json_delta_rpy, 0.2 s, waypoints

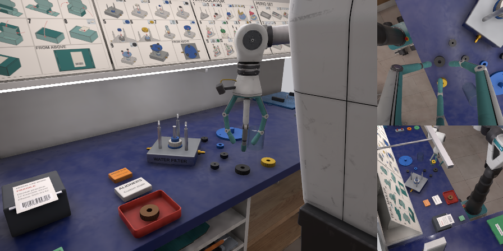R 399 -271 96, 0 0 -100, 67 -75 0, 53, tips 0 -33 199, 29 17 199, -28 17 199. Base. Camera -56 272 408, 75 -56 -35, -60 -80 -2

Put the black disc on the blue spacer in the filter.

{"arm": {"position": {"x": -2.0, "y": -0.7, "z": -40.3}, "rotation": {"roll": 0.1, "pitch": 0.1, "yaw": 0.5}, "thumb": {"thumb_x": 0.0, "thumb_y": -0.1, "thumb_z": 0.0}, "index": {"index_x": 0.1, "index_y": 0.0, "index_z": -0.1}, "middle": {"middle_x": -0.1, "middle_y": 0.0, "middle_z": -0.1}}, "base": {"forward": -0.1, "left": 0.1, "turn_left": 0.0}}
